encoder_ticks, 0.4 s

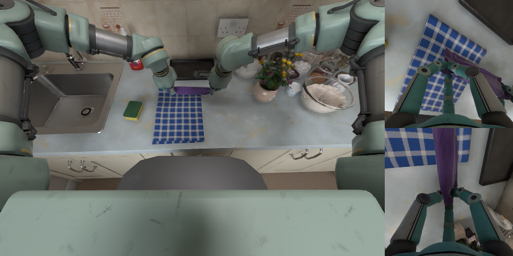R joints 104 24 -122 101 93 -62 130, 573 -99 1010, 34 7 -94, 82 -51 26, 1, tips 0 -9 148, 9 5 148, -5 3 148. L joints 103 24 -121 100 -120 63 35, 574 99 1010, 34 -8 -94, 81 -49 33, 2, tips 0 6 147, 8 -6 148, -9 -7 148. Torso joints 467. Base. Head 0 60. Camera 94 0 1485, 50 0 -87, 0 -100 0
3233,2319,656,3196,3110,1338,3531,1,0,-9,148,9,5,148,-5,3,148,3225,2322,668,3189,681,2765,2446,2,0,6,147,8,-6,148,-9,-7,148,467,0,0,2048,2047,2730

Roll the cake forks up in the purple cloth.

3234,2319,656,3197,3109,1338,3532,25,0,15,133,-17,-10,127,23,-13,126,3226,2322,668,3190,680,2765,2447,22,0,-17,134,-18,10,127,18,10,127,467,0,5,2048,2047,2730
